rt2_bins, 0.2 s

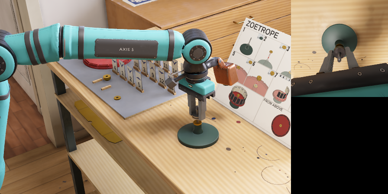R 749 -216 86, 0 0 -100, -26 97 0, 31. Camera 178 -1332 888, 30 81 -51, 92 -39 -8

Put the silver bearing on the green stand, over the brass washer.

0 128 127 126 128 128 128 253
